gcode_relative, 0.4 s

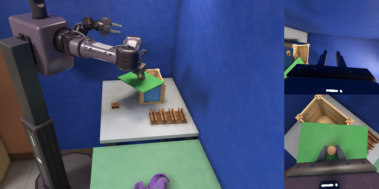R 453 -341 1082, 42 0 -91, 1 -100 0, 29. L 543 -78 1314, 83 -49 -25, 21 -13 97, 30. Base. Camera -538 -1111 1766, 66 51 -55, 62 -79 2

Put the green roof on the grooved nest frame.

T1 G91 G1 X92.6 Y18.7 Z-1.6 A0.0 B-0.2 C-23.0 S0.5
T2 G91 G1 X0.3 Y0.4 Z0.0
